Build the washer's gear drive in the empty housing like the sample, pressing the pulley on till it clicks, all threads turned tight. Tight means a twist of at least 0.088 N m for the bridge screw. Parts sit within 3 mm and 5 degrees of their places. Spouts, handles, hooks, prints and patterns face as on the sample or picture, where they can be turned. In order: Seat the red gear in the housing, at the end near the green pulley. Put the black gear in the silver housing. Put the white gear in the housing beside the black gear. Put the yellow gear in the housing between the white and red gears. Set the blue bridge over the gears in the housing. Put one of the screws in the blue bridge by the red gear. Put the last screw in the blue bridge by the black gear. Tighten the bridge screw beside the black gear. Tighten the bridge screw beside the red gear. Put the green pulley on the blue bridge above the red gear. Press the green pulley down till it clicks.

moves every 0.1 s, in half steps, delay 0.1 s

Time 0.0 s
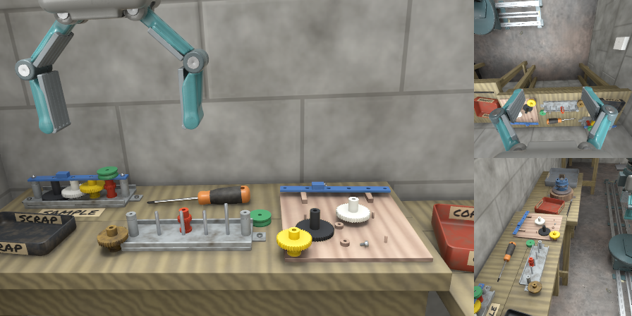C520 R475520325500600500400500506096e497471315

hold
B500503500
B500513500
B500525500
B500538500
B500548501
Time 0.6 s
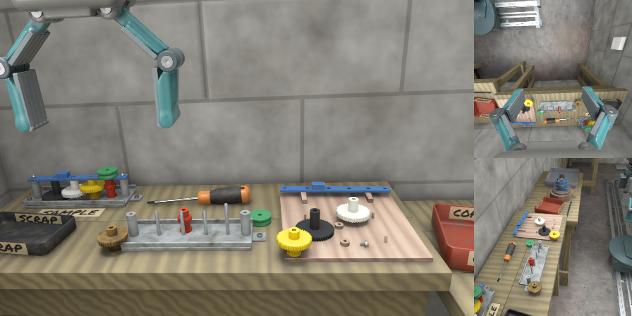C520 R468520326500600500400500506096e492471315

B500556501
B500561500
B500565500
B500565501
B500562501
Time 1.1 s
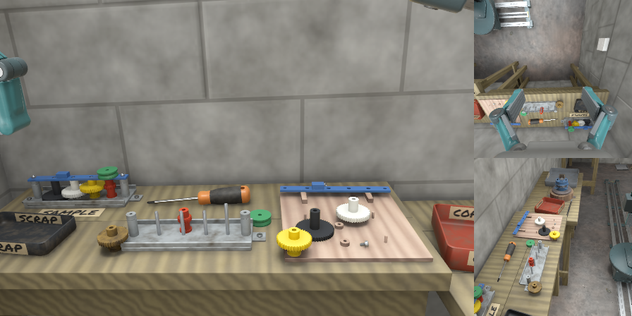C520 R436520327500600500400500506096e461471317

B500557500
B500551500
B500541500
B501530500
B500518500
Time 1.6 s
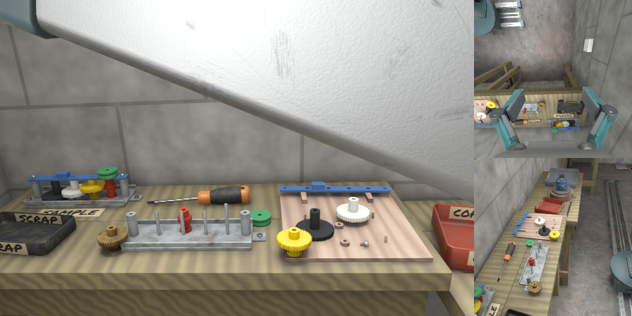C520 R408520329500600500400500506096e432471318

hold
hold
hold
hold
hold
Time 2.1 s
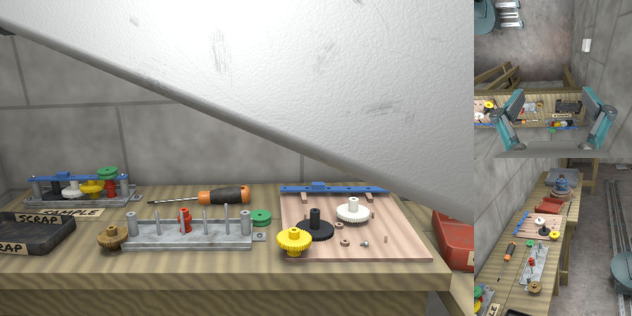C520 R406520329500600500400500506096e427471319

hold
hold
hold
R514512519500500500460
R530524541500502500460
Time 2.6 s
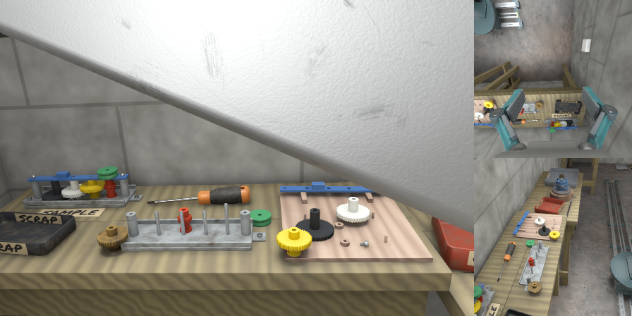C520 R406520329500600500400500506096e428471319

R551542569500504500460
R565554588500504500460
R571560599500504500460
R575564604500506500462
R575566604
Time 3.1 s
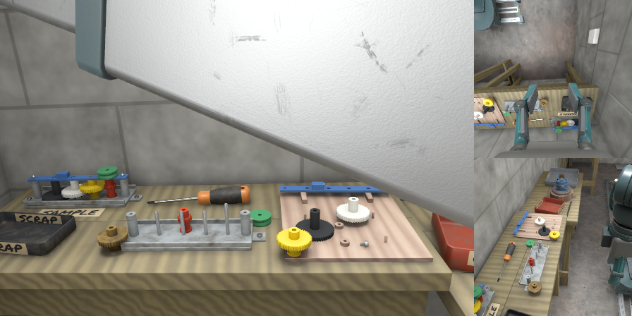C520 R417529344500600500400500508048e436478330

R577566605500506500500
R577564605
R577564605500506500500
R577564605
R577564605501506498500
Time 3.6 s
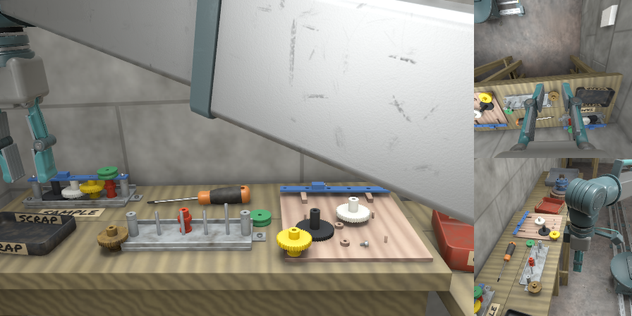C520 R433543366500600499401500512032e451490350

R577566605
R577564605503506499500
R576564607502506501500
R577564605
R577564605500504500500
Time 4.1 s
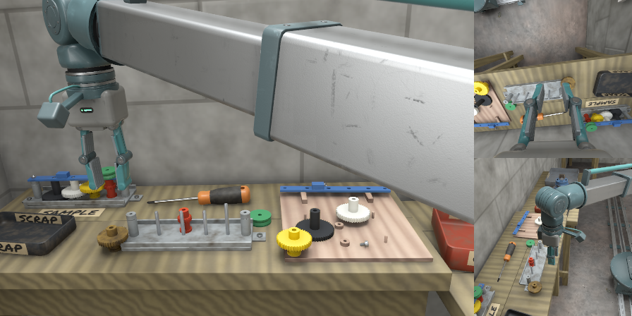C520 R449557388500600500401500516032e465502369

R575566604500504500500
R575566604500506500500
R570566598500506500500
R557564578
R539558554
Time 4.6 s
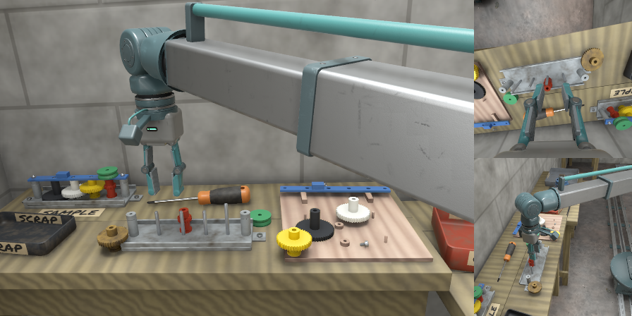C520 R464570409500600499402500519032e479515388

R520540528
hold
R502506504
hold
hold
R501516498
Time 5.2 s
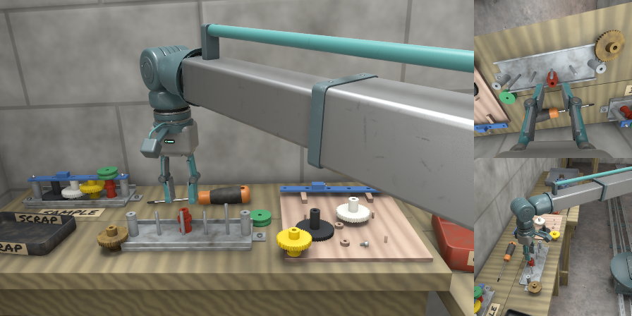C520 R468577414500600500402500520032e483521395

R502530497503502499500
R502542497
R501540498
R500528500500500500500
hold
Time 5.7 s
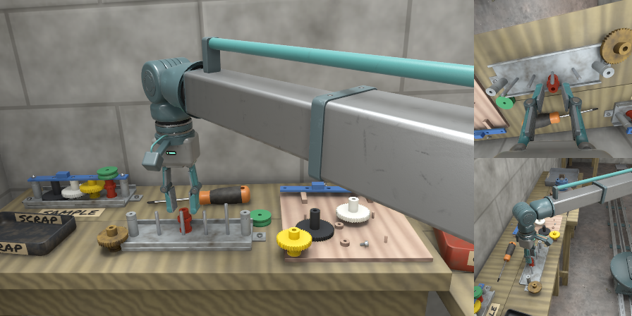C520 R468582414500600501402500521032e484526394

hold
hold
hold
R500500500500500500478
hold
hold
